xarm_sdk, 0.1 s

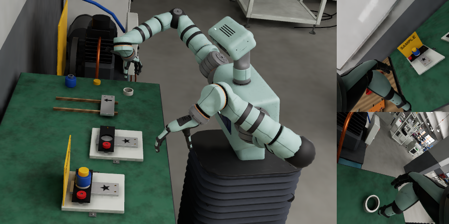R 396 -454 97, 0 1 -100, -77 -64 0, 62, tips 13 2 104, 18 76 106, 4 77 105. L 436 398 293, 0 0 -100, -100 0 0, 81, tips 13 10 103, 18 -89 104, 3 -90 105. Base. Camera 844 1564 1121, -26 -82 -50, -96 23 13
right.set_servo_cartesian([395.9, -454.0, 96.6, -179.7, 0.2, -50.0])
right.set_gripper_position(653)
right.move_thumb(12.7, 2.0, 104.5)
right.move_index(18.1, 76.4, 105.8)
right.move_middle(3.7, 76.5, 105.4)
left.set_servo_cartesian([435.6, 397.9, 292.7, -179.8, 0.0, -89.9])
left.set_gripper_position(850)
left.move_thumb(12.7, 10.3, 103.3)
left.move_index(17.8, -89.1, 104.3)
left.move_middle(3.4, -89.5, 105.2)
base.move(0.0, 0.0, 0.0)

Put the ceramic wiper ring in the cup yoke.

right.set_servo_cartesian([397.7, -453.2, 96.2, -179.9, 0.3, -50.0])
right.move_thumb(12.5, 2.2, 104.5)
right.move_index(18.1, 76.6, 105.8)
right.move_middle(3.7, 76.7, 105.4)
left.set_servo_cartesian([437.8, 398.8, 291.4, -180.0, 0.0, -89.9])
base.move(0.1, 0.0, 0.0)
